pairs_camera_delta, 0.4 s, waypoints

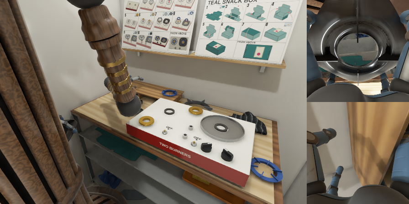R -160 -143 1287, 46 -4 89, -76 50 42, 146, tips 0 -85 179, 85 0 179, 1 81 179, -84 0 179. L -556 184 851, 13 81 58, -99 14 2, 195, tips 0 126 167, 127 0 167, 0 -127 167, -127 0 167. Base. Camera 1362, -1 -88 -47

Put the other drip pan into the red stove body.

R: position x=-5 y=+9 z=+5 rotation rx=-1.4 ry=-0.1 rz=-1.8 grip=+45 thumb thumb_x=+0 thumb_y=+0 thumb_z=+0 index index_x=-3 index_y=+0 index_z=+0 middle middle_x=+13 middle_y=+45 middle_z=-14 ring ring_x=+0 ring_y=+0 ring_z=+0 | L: position x=+0 y=-1 z=+0 rotation rx=-0.1 ry=+0.0 rz=-0.1 thumb thumb_x=-6 thumb_y=-41 thumb_z=+11 index index_x=-66 index_y=+0 index_z=+13 middle middle_x=+1 middle_y=+66 middle_z=+12 ring ring_x=+62 ring_y=+0 ring_z=+12 | base forward=+0 left=+0 turn_left=+0.0
